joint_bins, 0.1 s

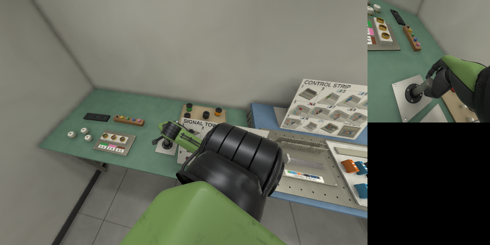R joints -12 22 127 -83 37, 402 -274 123, 0 0 -100, 90 -44 0, 15, tips 10 26 125, 21 68 125, 7 45 70, -10 42 62. Torso joints 767. Base. Head -52 54. Camera 95 -58 753, 36 -46 -81, -79 -61 0

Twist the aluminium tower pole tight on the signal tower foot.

128 128 128 128 128 13 127 130 128 128 127 128 128 128 128 128 128 128 128 128 128 128 128 128
